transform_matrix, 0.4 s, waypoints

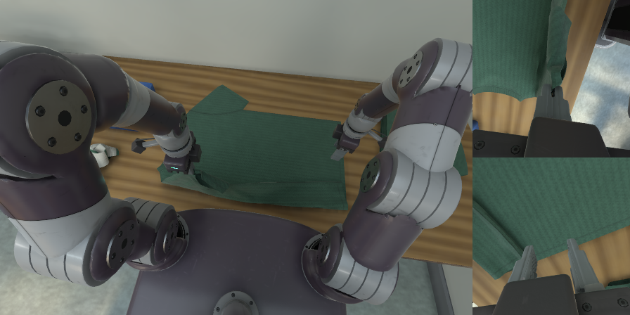R 439 -281 100, 0 0 -100, 97 -26 0, 43. L 253 176 213, 0 -1 -100, -100 -1 0, 3. Base. Head 8 62. Camera 5 8 785, 46 7 -88, 14 -99 0
right matrix: 0.258 0.966 -0.001 0.439 0.966 -0.258 -0.002 -0.281 -0.002 -0.001 -1.000 0.100; gripper: 0.043
left matrix: 0.010 -1.000 0.005 0.253 -1.000 -0.010 -0.006 0.176 0.006 -0.004 -1.000 0.213; gripper: 0.003
base: 0.000 0.000 0.000
head: 0.141 1.082

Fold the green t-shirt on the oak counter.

right matrix: 0.258 0.966 -0.002 0.440 0.966 -0.258 -0.002 -0.281 -0.002 -0.001 -1.000 0.099
left matrix: 0.010 -1.000 0.000 0.284 -1.000 -0.010 -0.006 0.181 0.006 0.000 -1.000 0.194; gripper: 0.004
